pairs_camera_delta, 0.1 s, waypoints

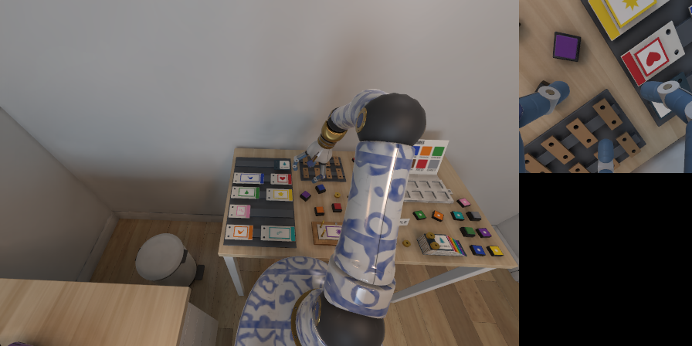R 189 -10 857, -23 61 76, -41 -77 49, 80, tips 0 -48 147, 41 24 146, -41 24 147. Base. Camera 742, 0 -62 -78

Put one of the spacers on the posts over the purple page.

position x=-12 y=-20 z=+36 rotation rx=+1.0 ry=-3.0 rz=-1.4 grip=-1 thumb thumb_x=+0 thumb_y=+0 thumb_z=+0 index index_x=+0 index_y=+0 index_z=+0 middle middle_x=+0 middle_y=+0 middle_z=+0 | base forward=+0 left=+0 turn_left=+0.0
